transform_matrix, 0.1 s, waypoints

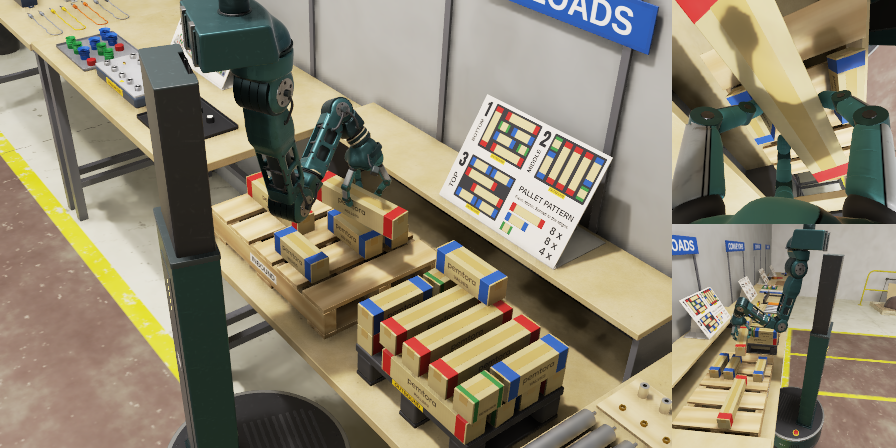R 371 162 311, 0 0 -100, -84 54 0, 63, tips 0 -34 151, 45 26 153, -29 17 151. Base. Camera -315 -1627 1520, 27 78 -56, 95 -33 -1
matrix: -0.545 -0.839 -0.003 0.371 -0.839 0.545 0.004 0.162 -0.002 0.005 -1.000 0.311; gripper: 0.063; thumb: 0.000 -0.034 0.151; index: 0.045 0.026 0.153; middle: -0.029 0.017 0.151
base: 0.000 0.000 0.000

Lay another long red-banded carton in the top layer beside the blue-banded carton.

matrix: -0.538 -0.843 -0.003 0.400 -0.843 0.538 -0.001 0.069 0.002 0.002 -1.000 0.349; gripper: 0.048; thumb: 0.000 -0.023 0.148; index: 0.015 0.008 0.144; middle: -0.013 0.008 0.144
base: 0.000 0.000 -0.001
